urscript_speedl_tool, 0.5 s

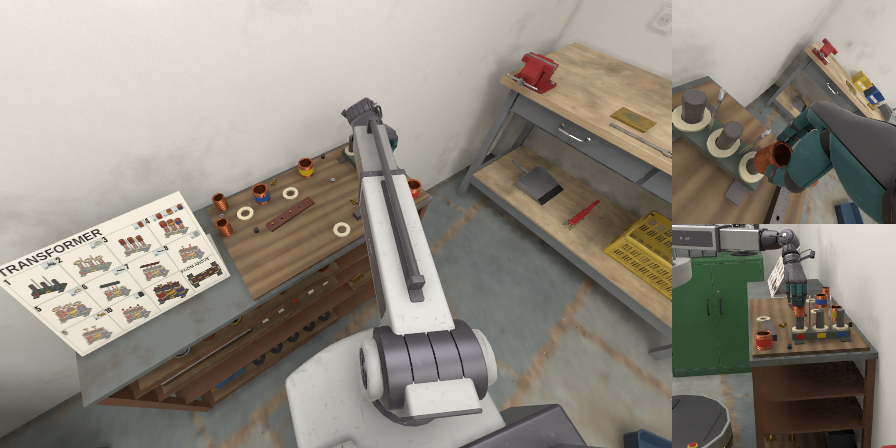R 150 678 780, 0 100 0, 78 0 63, 35, tips 16 18 122, 21 68 123, 4 69 123, -12 62 120, -28 63 108. Base. Camera 837, 0 82 57, 100 0 0

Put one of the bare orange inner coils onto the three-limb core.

speedl(in_tool([0.002, 0.001, 0.089, 0.00, 0.00, 0.00]), a=5)
rq_move(200)
set_thumb([-0.002, 0.008, -0.002])
set_index([0.000, 0.000, 0.000])
set_middle([0.000, 0.000, 0.000])
set_ring([0.000, 0.000, 0.000])
set_little([0.000, 0.000, 0.000])
set_base([0.000, 0.000, 0.000])
